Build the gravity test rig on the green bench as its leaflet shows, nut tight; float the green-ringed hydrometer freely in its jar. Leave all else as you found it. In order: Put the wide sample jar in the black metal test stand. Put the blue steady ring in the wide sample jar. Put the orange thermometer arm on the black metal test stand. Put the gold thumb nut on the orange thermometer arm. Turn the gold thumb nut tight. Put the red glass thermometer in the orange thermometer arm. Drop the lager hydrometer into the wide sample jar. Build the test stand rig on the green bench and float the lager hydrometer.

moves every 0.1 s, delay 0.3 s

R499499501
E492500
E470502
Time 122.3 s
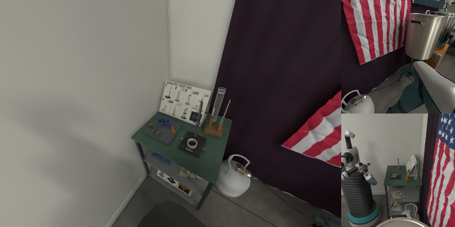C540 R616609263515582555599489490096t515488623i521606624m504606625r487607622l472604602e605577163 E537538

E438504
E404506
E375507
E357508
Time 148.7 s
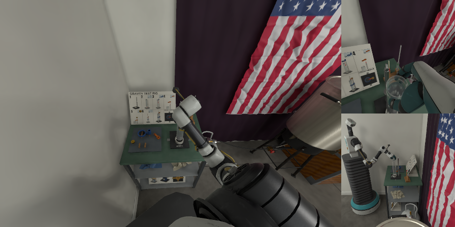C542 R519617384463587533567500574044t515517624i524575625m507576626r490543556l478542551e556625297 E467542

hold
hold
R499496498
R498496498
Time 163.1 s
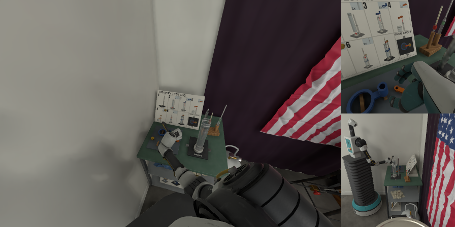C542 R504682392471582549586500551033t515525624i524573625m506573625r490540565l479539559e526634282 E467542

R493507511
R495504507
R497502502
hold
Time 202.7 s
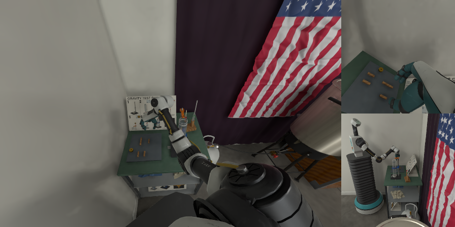C542 R460648372497600497400497502042t515518624i524575625m506576625r490541566l479539559e517620306 E467542

R461539491501506499500
R461539490501506499500
R461538489502506499500
R464534488502507499500
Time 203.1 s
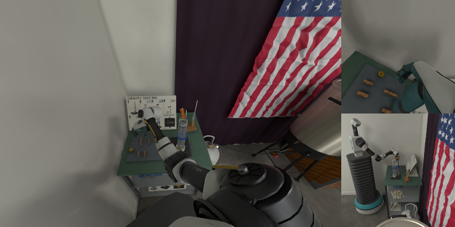C542 R444665369499600497401499510042t515518624i524575625m506576625r490541566l479539559e504620300 E467542

R468531487502506500500
R476523490502505500500
R486514493502504500500
R494505497
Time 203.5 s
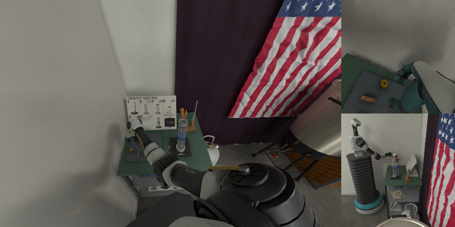C542 R430679364500600498402500518042t515518624i524575625m506576625r490541566l479539559e494616297 E467542

R498501498
hold
hold
hold
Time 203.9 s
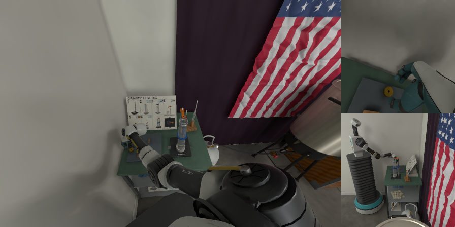C542 R427682363500600500402500520042t515518624i524575625m506576625r490541566l479539559e492615296 E467542

R500503499t500503500i500499500m500499500
R500510499t501509499i500496499m500496499r500500498l500500499
R500518499t500504500i500499500m500499500r500499500l501500500
R500523499t501510498i499495499m500495499r500500498l500500498
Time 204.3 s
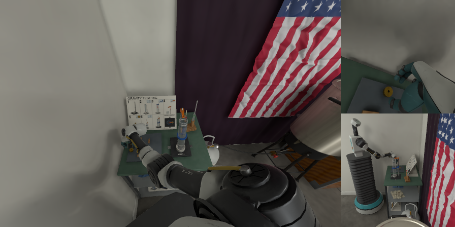C542 R427683363500600500402500521040t515520624i524575625m506575625r490541566l479539559e492615296 E467542

R500521499501500500500t499497501i500500501m500500501r500500501l500500501
R500513500
R500506499t499494501
hold
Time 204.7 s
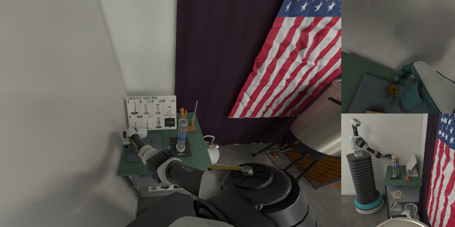C542 R427692363500600500402500520032t515525624i523572625m506572625r490540565l479539559e491611300 E467542

hold
hold
Rt500511500i500494500m500489500
hold
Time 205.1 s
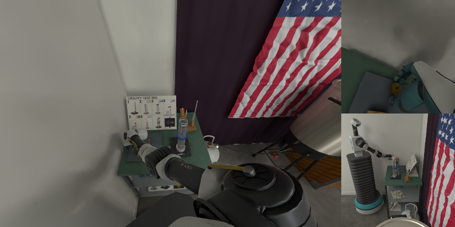C542 R427694363500600500402500520037t515521624i524573626m506573625r490540566l479539560e490609301 E467542

Rt500505500i500494500m500494500
Rt500498500i500494500
Rt501507498i500496499m500495498l500500499
Rt502521494i499492497m500489496r500500497l500500498
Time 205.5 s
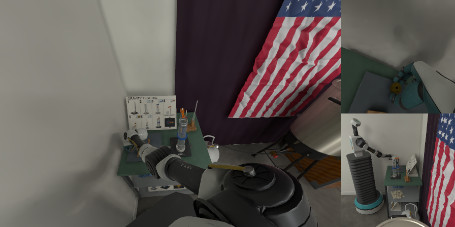C542 R427694363500600500402500520023t515528625i524567626m506565626r490540566l479539560e490610301 E467542

Rt503526491i498491496m500488495l501500497
Rt502523492r500500497
Ri498490497r500500497l501501497
Rt502521493m499488495r500500497
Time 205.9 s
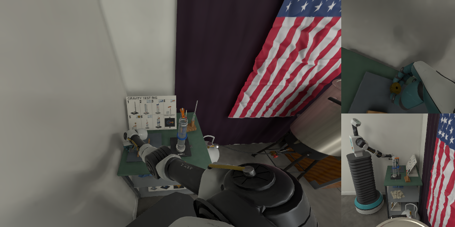C542 R427694363500600500402500520020t515530624i524565625m506564625r490540564l479539558e490610301 E467542

Rr500500497l501500498
Rt502520493r500500497l500500498
hold
R500497499t501519494m500489496r500501497l500500498
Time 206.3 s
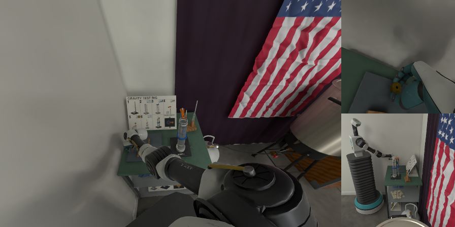C542 R427694363500600500402500520020t515530624i524565625m506564625r490540561l479540555e490610301 E467542

R500491499l500501498
R501483499i499490498
R506471504500499500500i499491498r499501499
R513461510
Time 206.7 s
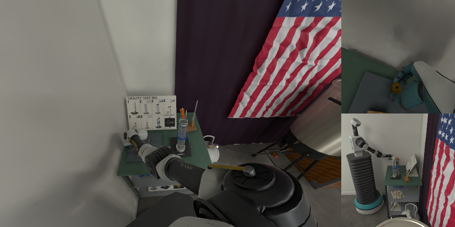C542 R427693363500600501402500520020t515530624i523565625m506564625r491541557l479540552e490610300 E467542

R522457519500498500500r499501499l500501499
R529459524t502521493i498490497m500489495r500501499
R532459527500498500500t502522493i498489497m500488495
R533458526500497499500t502523492
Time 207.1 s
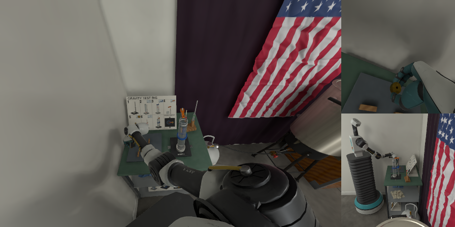C542 R432679368500600501402500519020t515530624i524565625m506564626r490542557l478541552e495616298 E467542

R533458524t502522492r500501500
R534457522500498500500
R534458520
R535456520499499500500t501521493i499490497
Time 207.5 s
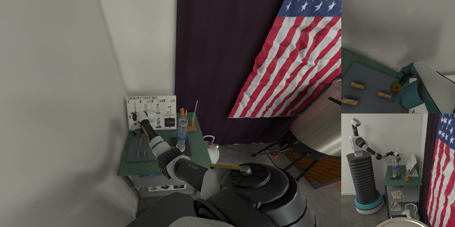C542 R448661380500600501401500516019t515530624i524565626m506564625r490543556l478542551e503615305 E467542

R535456519
R536456518t501518494i499491497m500490496
R535456517500499500500t502520493i498490497m500489495
R536456515t501513496i499494498m500492497
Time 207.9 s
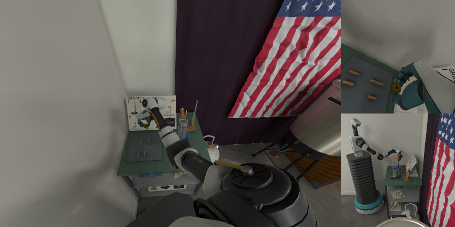C542 R462643388500600500401500514019t514530624i524565625m506564625r490543556l478542551e512612314 E467542

R536456514500500500500t501514496
R537456513t501515496
R537455513500501500500t502516495i499493498m500491496
R536456511t502517495
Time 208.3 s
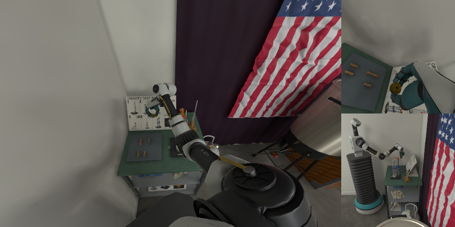C542 R475628394500600501401500514020t514529624i524565625m506564625r490543556l478542551e522606322 E467542

R535458510499502500500
R532461509i498493498
R524471505
R515481502500501500500
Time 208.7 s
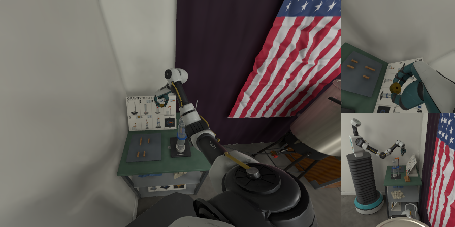C542 R490611399500600500401500515020t515529624i524565625m507564625r490543556l478542551e531597329 E467542

R506491500
hold
Rt502518495
hold
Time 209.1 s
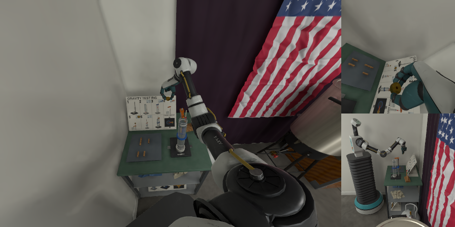C542 R497603401500600500401500517020t515529624i524565625m507564625r490543556l478542551e536592332 E467542

hold
B499499500
B497498503
B494495506
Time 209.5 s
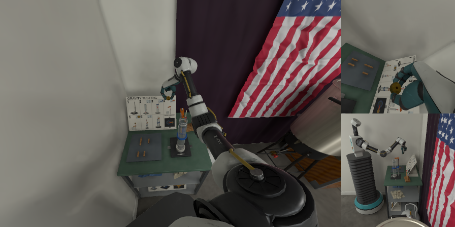C542 R497603401500600500401500517020t515529624i524565625m507564625r490543556l478542551e536592332 E467542

B491492510
B488490513
B485487516
B482484519
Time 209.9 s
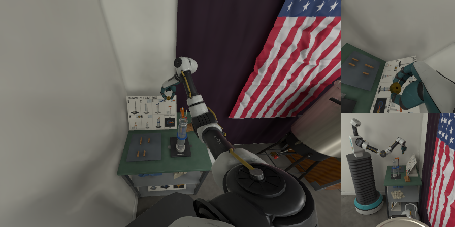C542 R498603401500600500401500517020t515529624i524565625m507564625r490543556l478542551e537592332 E467542

B479482522
B477480524
R499497498 B474478527
B472476530
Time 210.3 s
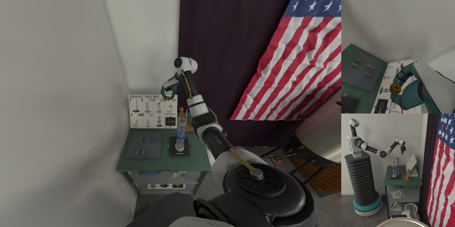C542 R498603401500600500401500517020t515529624i524565625m507564625r490543556l478542551e536592332 E467542

B470474532
B468471534
B467470536
B465469538
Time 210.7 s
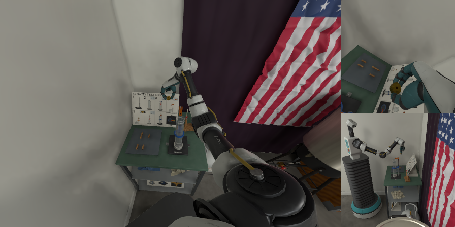C542 R498603401500600500401500517020t515529624i524565625m507564625r490543556l478542551e535592332 E467542

B464468539
B463467540
B462466541
B461466541
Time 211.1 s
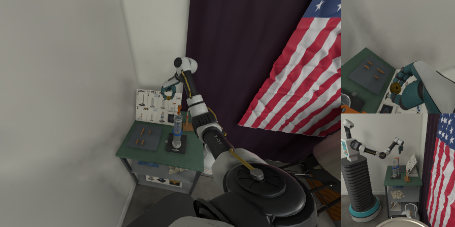C542 R498603401500600500401500517020t515529624i524565625m507564625r490543556l478542551e536591332 E467542

B461465542
B461465542
B462466541
B463467540
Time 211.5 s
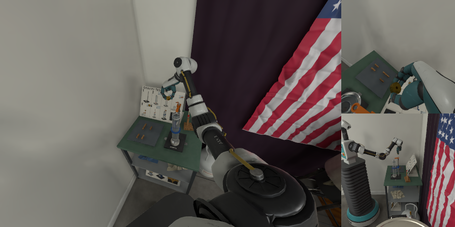C542 R498603402500600500401500517020t515529624i524565625m507564625r490543556l478542551e536591332 E467542

B463467540
B464468539
B465469537
B467471535
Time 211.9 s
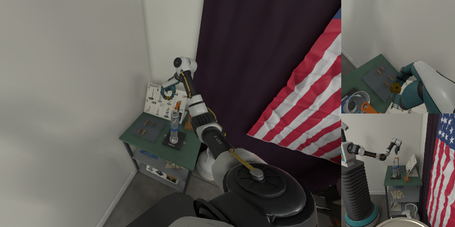C542 R497603402500600500401500517020t515529624i524565625m507564625r490543556l478542551e534591332 E467542

B468472534
B470473532
B473475530
B475478527
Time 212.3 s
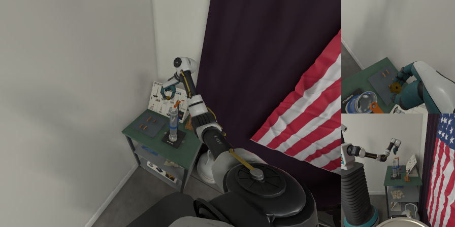C542 R497603402500600500401500517020t515529624i524565625m507564625r490543556l478542551e535591332 E467542

B477480525
B479482522
B483485519
B485488515
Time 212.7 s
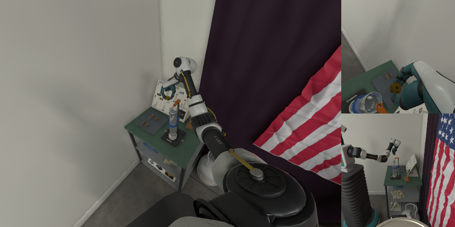C542 R497603401500600500401500517020t515529624i524565625m507564625r490543556l478542551e535591332 E467542

B488490512
B492493509
B495496506
hold
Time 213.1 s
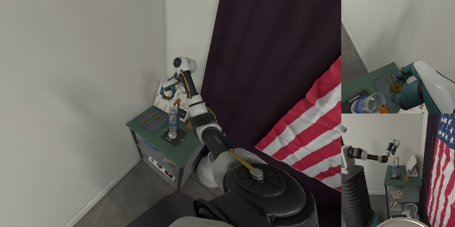C542 R497603401500600500401500517020t515529624i524565625m507564625r490543556l478542551e535592332 E467542

hold
hold
hold
hold
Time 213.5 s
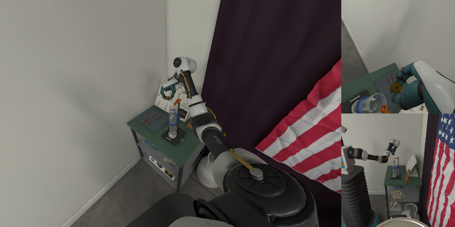C542 R497603401500600500401500517020t515529624i524565625m507564625r490543556l478542551e535592332 E467542

hold
hold
hold
hold
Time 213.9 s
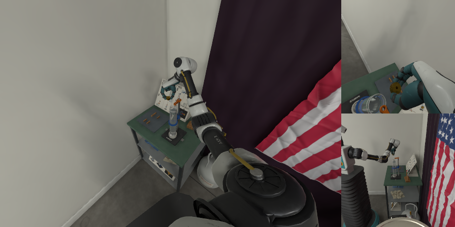C542 R497603401500600500401500517020t515529624i524565625m507564625r490543556l478542551e536592332 E467542

R503497501
R509495504
R518491508501499500500
R525489512
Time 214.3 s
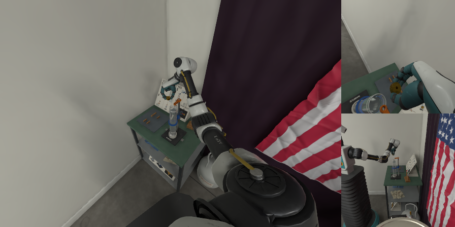C542 R498603402500600500401500517020t515529624i524565625m507564625r490543556l478542551e536591332 E467542

R533488516
R535491516t503517495i499494499
R528499511
R517508505500501499500
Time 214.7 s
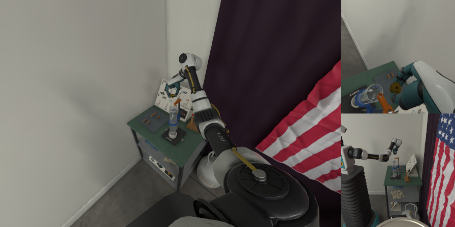C542 R508599407500600500401500516020t515529624i524565625m507564625r490543556l478542551e539585335 E467542

R506511501
R501509499t500516495i499493498
R499504498t500515495m499492497
hold
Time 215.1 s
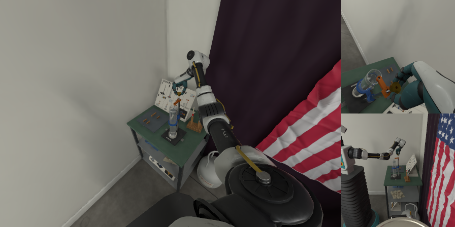C542 R516602411500600500401500517020t516530624i524566626m507564625r490543556l478542551e541581336 E467542

Ri499494498
hold
hold
Rt501517495i499492498m500491496
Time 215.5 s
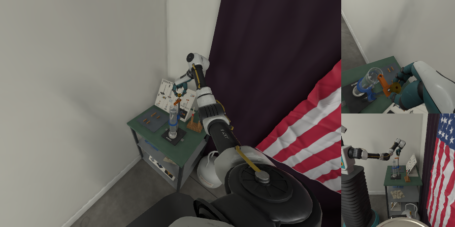C542 R516604411500600500401500517020t516530624i524566626m506564625r490543556l478542551e542582335 E467542

Rt501518494m500490496
R499498497
hold
R500498497
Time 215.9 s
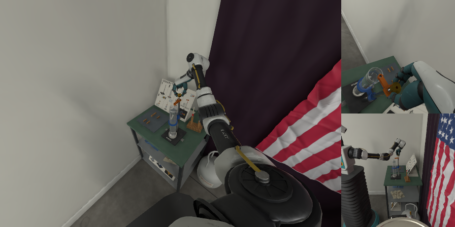C542 R516604411500600500401500517020t516530624i524565625m506564625r490543556l478542551e542582335 E467542

hold
hold
hold
R500498498500500501500
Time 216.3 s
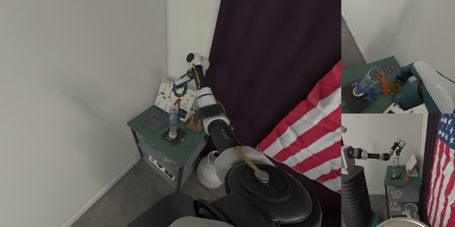C542 R516604411500600500401500517020t516530624i524566625m506564625r490543556l478542551e542582335 E467542

R500498498500500502500t500517495
hold
R500498498500501501500
R500500498
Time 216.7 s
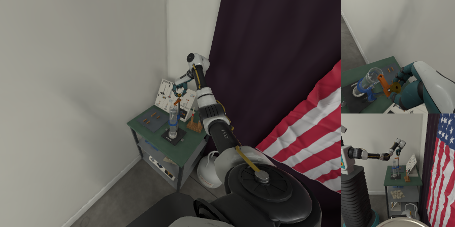C542 R516604411499600500401499517020t515530624i524565625m506564625r490543556l478542551e543582335 E467542

R500503497
R499505497
R499506498
R499506498
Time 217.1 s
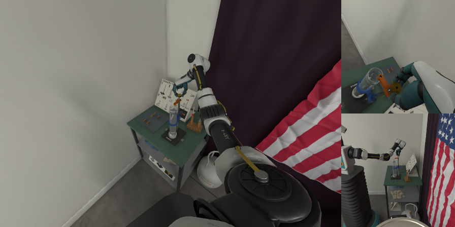C542 R516605411498600500402498517020t515530624i524565625m506564625r490543556l478542551e543583335 E467542

R500506498
hold
hold
hold
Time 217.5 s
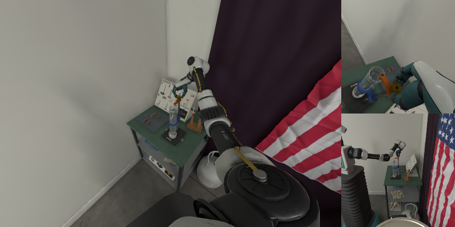C542 R516608411498600500402498518020t515530624i524565625m506564625r490543556l478542551e544585334 E467542

hold
hold
R499497498500518499500t502519494i498491498m500489496
R499497498500536498500t502520493i498491497m500489495
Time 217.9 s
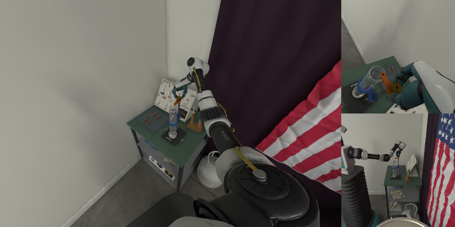C542 R516608411498600500402498518020t514530624i524565625m506564625r490543556l478542551e544585334 E467542

R499498498500547498500t502517495i498492498m500490496
R499498498500551499500t502518494
R498498498500553500500
R498498499500552500500
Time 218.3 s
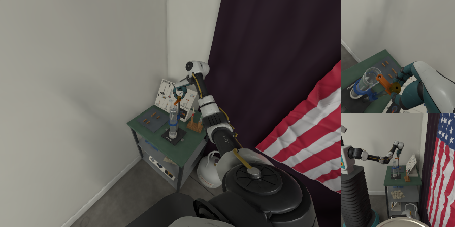C542 R516608411500600500416500555020t515530624i524565625m506564625r490543556l478542551e549594329 E467542

R499498499500553500500
R499498499500553500500t502517495i499493498
R499498499500553499500
R499498499500553499500i499494498m499492497
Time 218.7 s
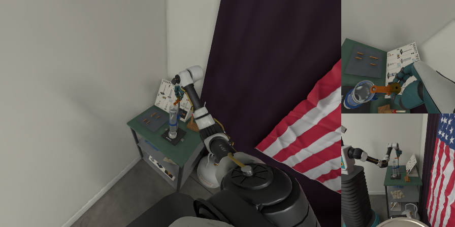C542 R515608411500600500476500597020t515529624i524565625m507563625r490543556l478542551e541604324 E467542

R499498499499553499500
R499498499499553499500
R500498500499553499500
R500498500500551499500
